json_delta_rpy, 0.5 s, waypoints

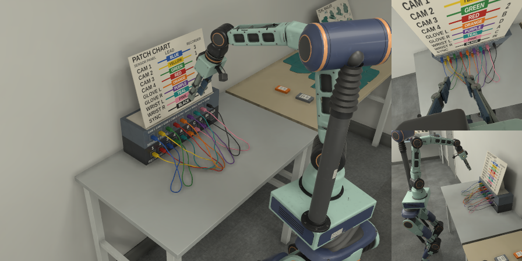R 517 199 369, 40 12 -91, 27 -96 -1, 40. Base. Camera -663 936 1149, 70 -44 -57, -53 -85 0

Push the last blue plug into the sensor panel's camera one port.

{"done": true}
